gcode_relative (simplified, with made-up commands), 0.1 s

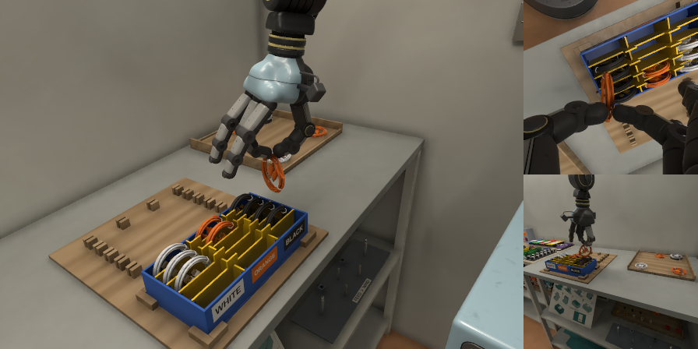R 548 33 1040, 7 17 -98, 31 93 18, 4, tips 0 -15 158, 30 95 176, 0 12 160, -30 95 176. Base. Camera 136 476 1339, 62 -62 -49, -73 -68 -5

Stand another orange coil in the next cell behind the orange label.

G91 G1 X-1.3 Y9.1 Z3.3 A0.2 B0.0 C-4.3 S0.0
